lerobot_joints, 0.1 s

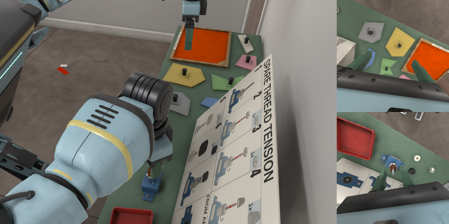R joints 129 32 -92 98 -82 91 -144, 520 -131 83, 1 1 -100, -51 86 0, 37. L joints 145 39 -105 75 108 -96 34, 594 295 180, 0 0 -100, 0 100 0, 110. Torso joints 364. Camera 567 -493 602, -2 72 -69, 100 6 3
{"right_j1.pos": 128.9, "right_j2.pos": 31.7, "right_j3.pos": -92.0, "right_j4.pos": 98.0, "right_j5.pos": -82.5, "right_j6.pos": 90.9, "right_j7.pos": -144.1, "right_grip.pos": 33, "left_j1.pos": 145.4, "left_j2.pos": 39.4, "left_j3.pos": -105.3, "left_j4.pos": 74.7, "left_j5.pos": 108.3, "left_j6.pos": -96.2, "left_j7.pos": 33.8, "left_grip.pos": 100, "t1.pos": 363.8}

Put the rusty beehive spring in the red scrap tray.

{"right_j1.pos": 127.5, "right_j2.pos": 31.8, "right_j3.pos": -92.7, "right_j4.pos": 98.5, "right_j5.pos": -84.0, "right_j6.pos": 89.6, "right_j7.pos": -143.8, "right_grip.pos": 33, "left_j1.pos": 145.4, "left_j2.pos": 39.4, "left_j3.pos": -105.3, "left_j4.pos": 74.7, "left_j5.pos": 108.3, "left_j6.pos": -96.2, "left_j7.pos": 33.8, "left_grip.pos": 100, "t1.pos": 363.8}
